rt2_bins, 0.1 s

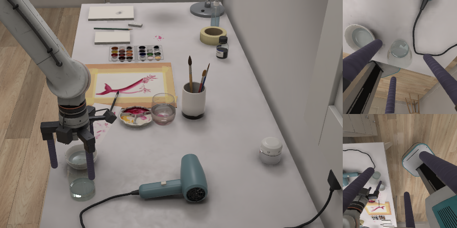R 434 25 314, 0 0 -100, 0 -100 0, 116. L 447 301 109, 0 0 -100, 98 -22 0, 106. Camera 1203 -258 889, -52 64 -57, 76 64 2

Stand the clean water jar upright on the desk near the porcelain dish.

0 128 128 128 128 128 128 0 128 128 140 128 128 128 21
